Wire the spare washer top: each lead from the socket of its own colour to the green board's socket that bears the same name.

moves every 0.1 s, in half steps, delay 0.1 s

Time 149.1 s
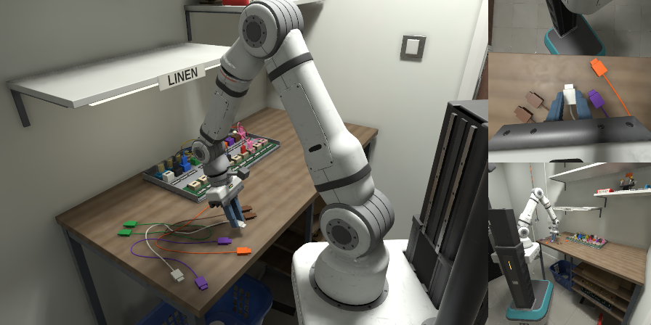C528 R487651450529594483451500413020e508519426

R501518504500500500500
hold
R500500500
hold
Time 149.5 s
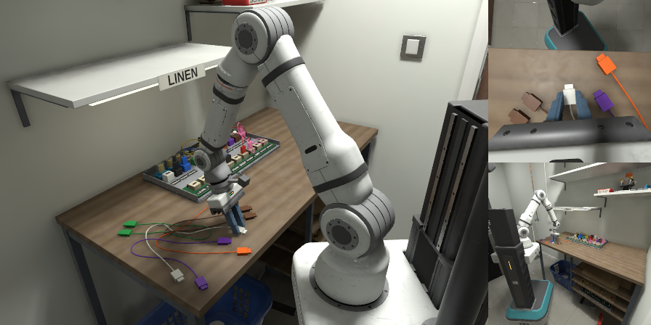C528 R488656451530594483451500413020e505521429

R501500498500500500510
R500500500
hold
hold
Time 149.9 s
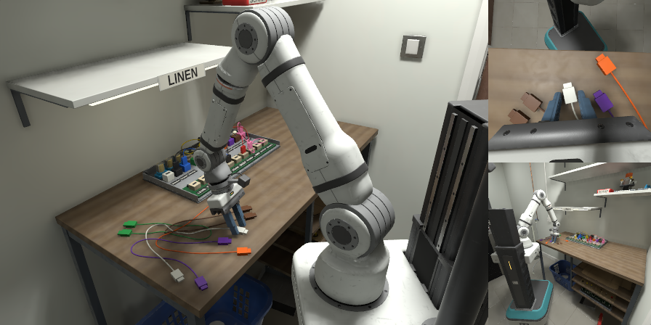C528 R488656451530594484451500413030e505521429

R500496500
R496480501503498503500
R488460503506498509500
R474444496511494511500
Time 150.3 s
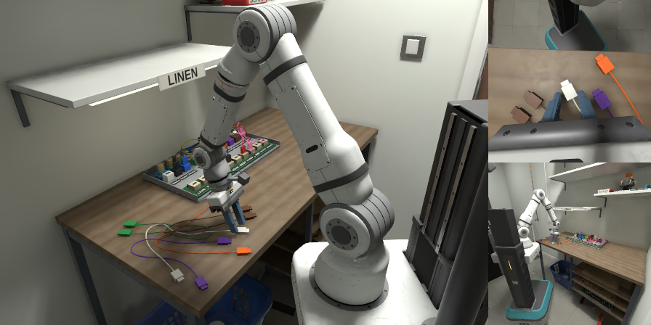C528 R486652451527595486452501412030e508518426

R460438484512490513500
R442456451506496509500
R430480423501508502500
R422500407493530496500
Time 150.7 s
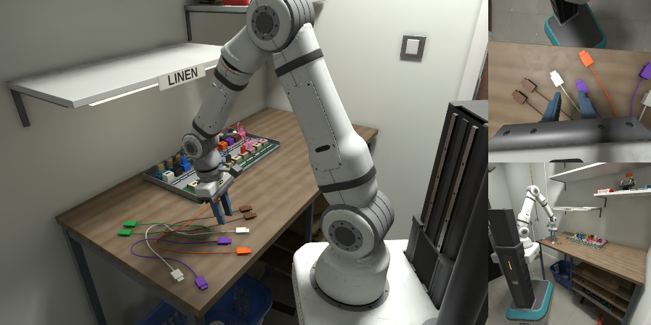C528 R475643442521597492453503412030e511513415

R422508401490550492500
R426506402488558493500
R431500402490554494500
R438498413493536498500
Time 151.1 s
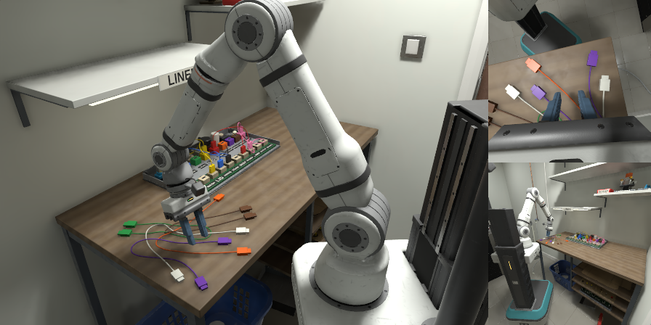C528 R461643423521595478427500432030e504516411

R446502427496516499500
R463512452496504499500
R478520473495498497500
R491514488498496499500
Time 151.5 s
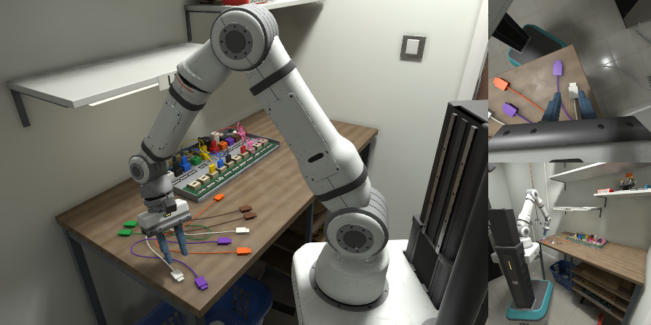C528 R451645410520594473420500440030e497518407

hold
hold
hold
hold
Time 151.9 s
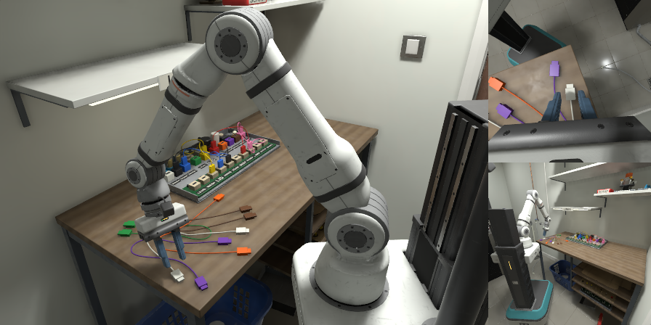C528 R450646409521594473421500439030e495520407

R500500500
R498512501
R496532499500502500500
R495546497
R499546498
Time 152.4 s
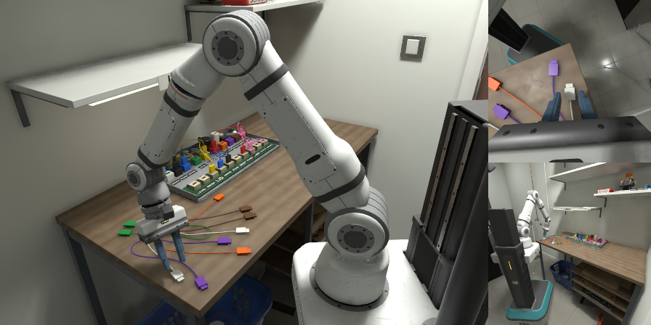C528 R450649409521594473421500439030e493522407

R500534500
R500516500
hold
hold
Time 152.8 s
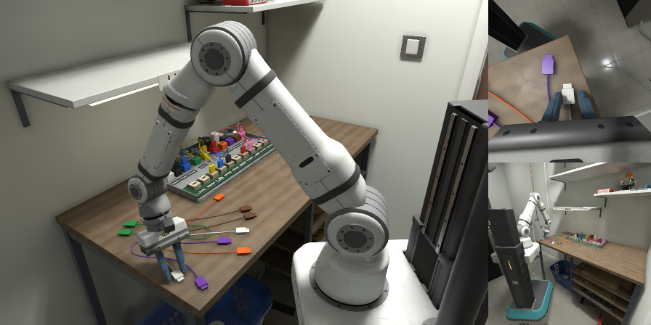C528 R449657409521594473420500439030e488525409

R500498500500500500469
hold
hold
hold
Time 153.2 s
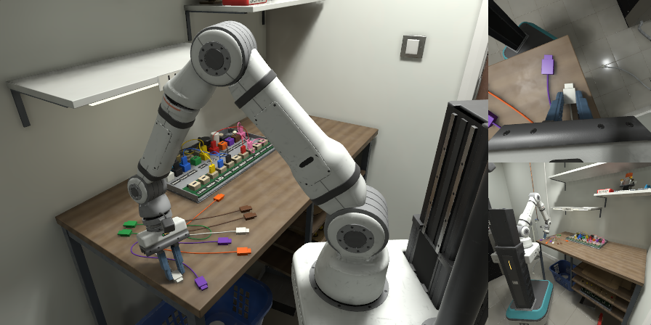C528 R449656409521594473420500439021e488525409

hold
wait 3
R506480500
R511458501
R518436499502502501500
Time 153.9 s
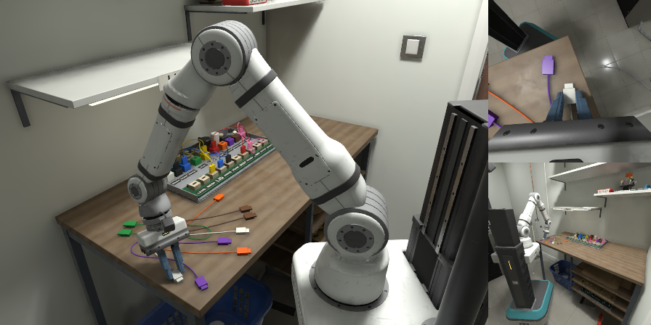C528 R450654409521594473420500439021e491523408

R524422498502504501500
R538414504502508501500
R552422515500512500500
R562466531500516500500
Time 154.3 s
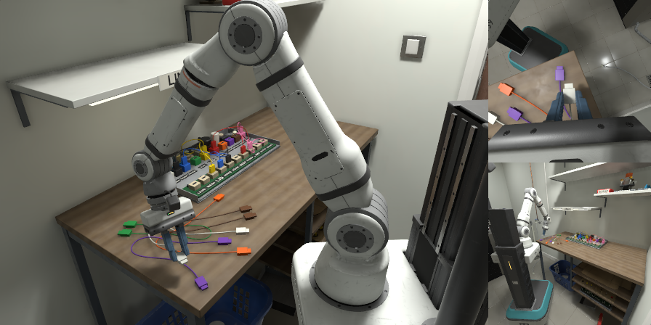C528 R457637409518595474418500443021e508512404

R563516541499518498500
R550560534497514497500
R532580520
R519578508499502498500
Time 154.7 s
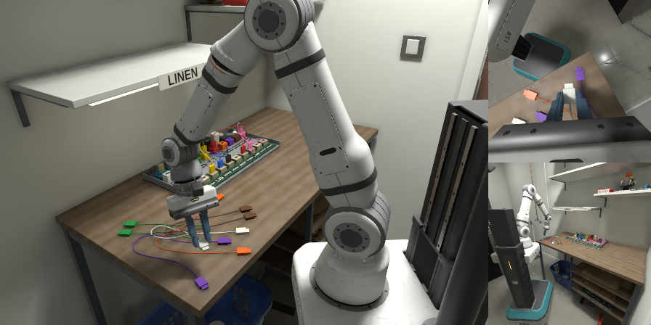C528 R468640416516594471412500452021e510512408

R511562503
R506544500
R502530499
R500516500
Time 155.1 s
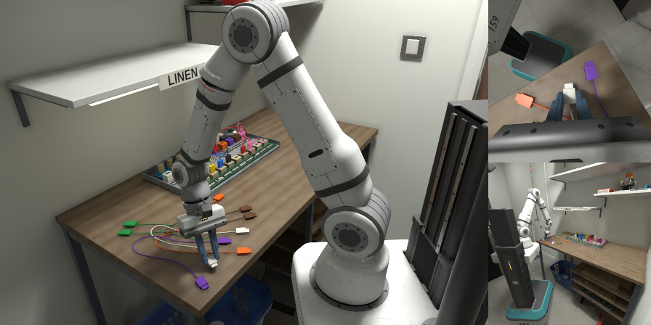C528 R471655417516594470412500453021e500519414

hold
hold
hold
R500500500500500500510
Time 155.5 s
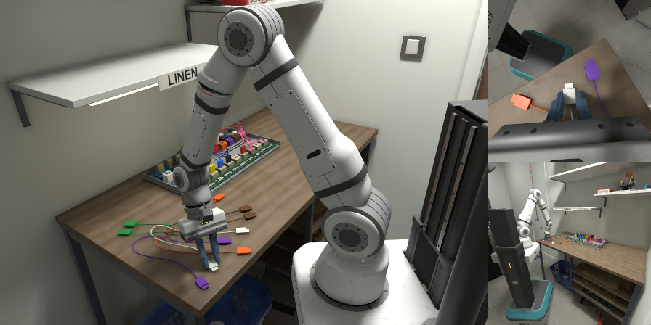C528 R471656417516594470412500453021e500519415

hold
hold
hold
R499488502501502504500
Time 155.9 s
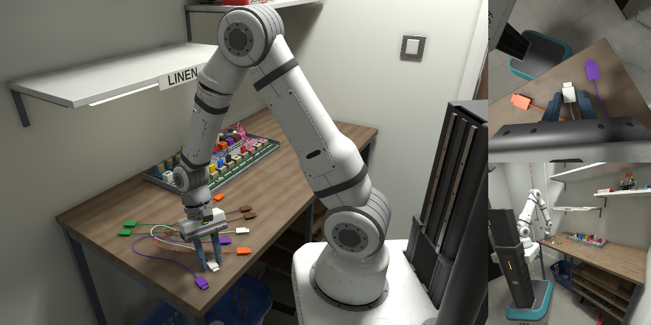C528 R471656417516594470412500453031e500519415

R494468510504502507500
R490444517507506513500
R481428524512512515500
R478434526514526507500
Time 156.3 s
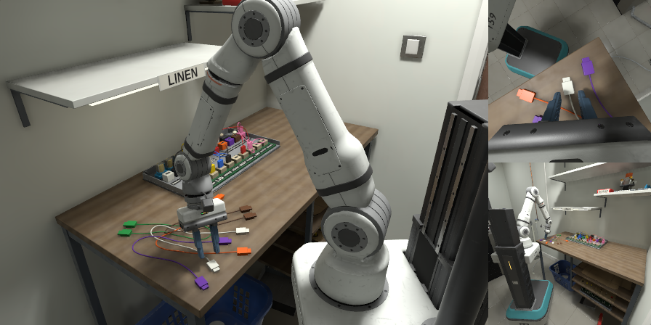C528 R468646421507597475410495457031e511512410

R478460525512546491500
R480484526511560479500
R487496528511566472500
R495498528513566472500
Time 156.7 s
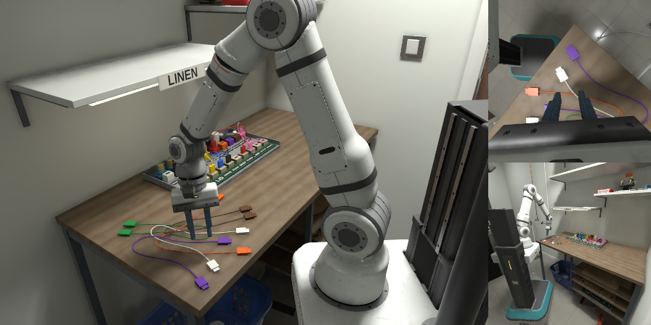C528 R464640426509598480401507490031e513511409

R501500529517566471500
R505500526520566472500
R504500524522566474500
R507500525526566472500
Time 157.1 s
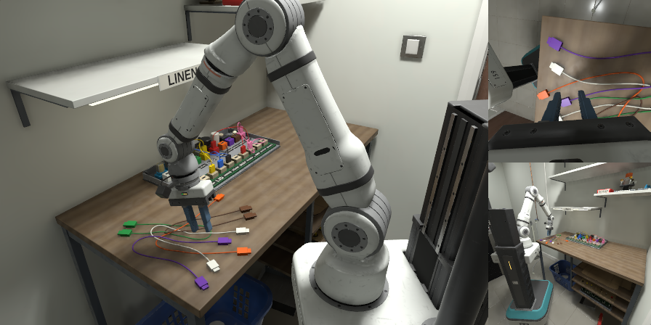C528 R465640432522596485415526546031e507514411

R509500525528566472500
R511500524531564475500
R514500523535564476500
R518500522537564476500
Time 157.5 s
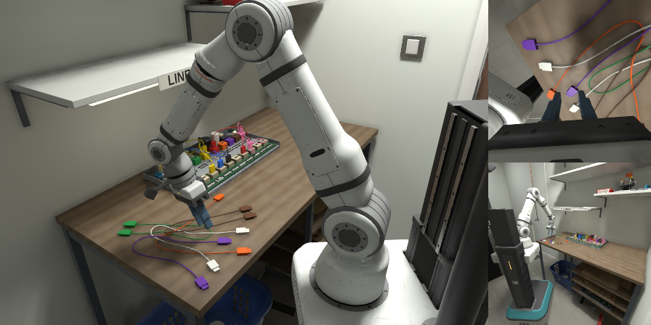C528 R467640437534594492447526581031e504516413

R522502521539562475500
R531504515539556475500
R536508505535548476500
R534518497523532479500
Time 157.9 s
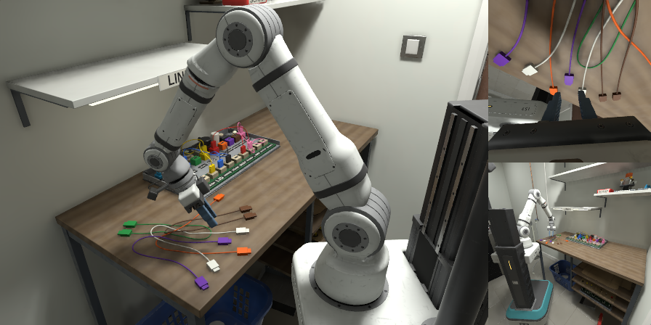C528 R472641440548588499491506599031e499519414

R526528495508514483500
R515526496499504490500
R507512496
R503502497
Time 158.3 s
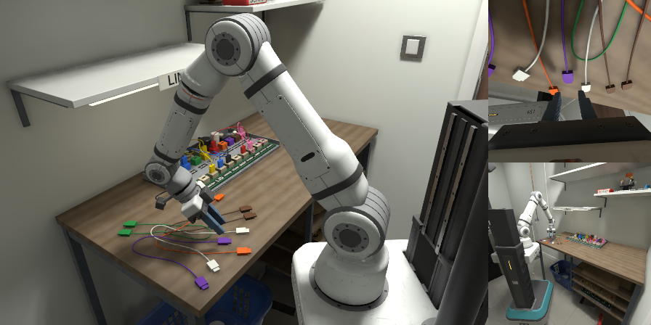C528 R477646439557582499502500600031e494523416

hold
hold
R498522501500498500500
R496542501
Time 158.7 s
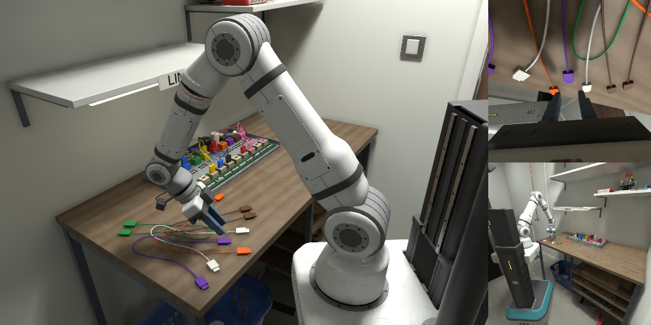C528 R477647439557582499502500600031e493524416

R494550502
R498542499
R499524498
R500508500
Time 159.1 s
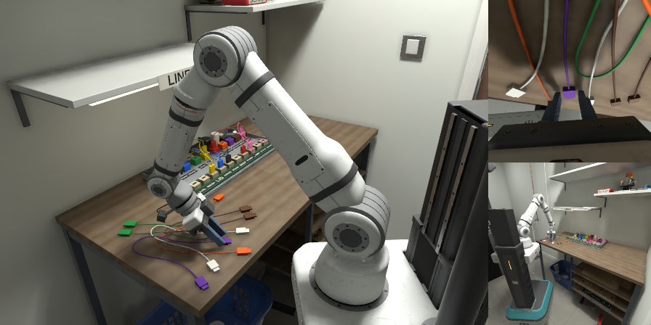C528 R477656439557582499501500600031e487529419

hold
R500500500500500500469
hold
hold
hold
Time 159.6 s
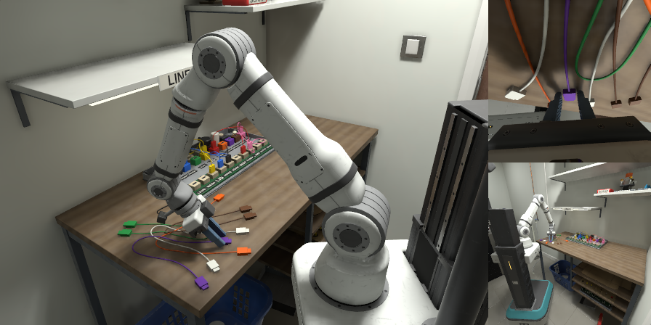C528 R477656439557582499501500600023e487529419

hold
hold
R500478500501500504500
R501454502504500509500
